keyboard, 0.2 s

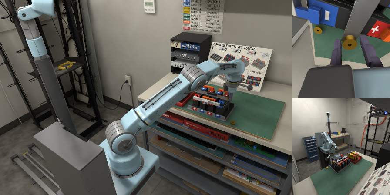R 422 705 1013, 0 100 -1, 16 1 99, 36. Base. Camera 836, -5 54 84, 100 9 0

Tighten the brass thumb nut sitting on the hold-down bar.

> w1 x34
